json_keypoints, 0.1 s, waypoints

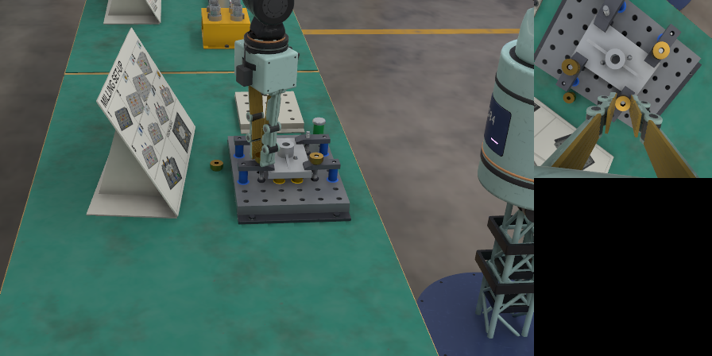R 725 160 98, 0 0 -100, -46 89 0, 28. Camera 902 1644 904, -11 -86 -50, -99 11 3
{"arm": {"points": [725.3, 160.0, 217.6, 736.0, 138.5, 97.6, 714.1, 181.3, 97.6]}}

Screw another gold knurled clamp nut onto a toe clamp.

{"arm": {"points": [725.9, 159.6, 217.1, 738.7, 134.9, 97.1, 712.7, 184.0, 97.1]}}
